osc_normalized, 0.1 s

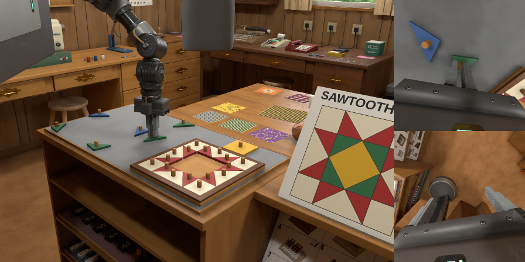R 425 -434 1302, 0 0 -100, 0 -100 0, 110. L 300 536 836, 0 0 -100, 91 -42 0, 11. Base. Camera 416 -657 1318, 3 93 -37, 100 -3 0

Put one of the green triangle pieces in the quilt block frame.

[0.000, 0.000, 0.000, 0.000, 0.000, 0.000, -1.00, 0.006, -0.009, 0.088, -0.002, 0.001, -0.007, 1.00, 0.000, 0.000, 0.000]
